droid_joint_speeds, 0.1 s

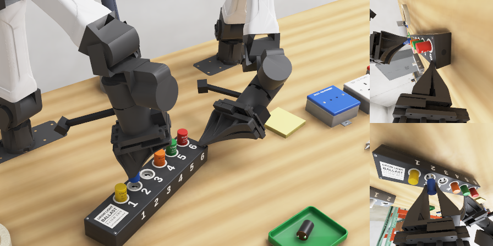R joints 16 1 113 53 79 -36, 343 -213 79, 18 24 -95, -80 60 0, 20. L joints 32 18 132 -23 48 49, 331 -30 48, 16 -88 -44, 18 46 -87, 0. Camera 1039 -687 793, -61 53 -59, 63 77 3

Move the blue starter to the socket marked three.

[0.28, 0.13, -0.18, 0.14, 0.28, 0.22, 0.87, 0.00, 0.00, 0.00, 0.00, 0.00, 0.00, 1.00]
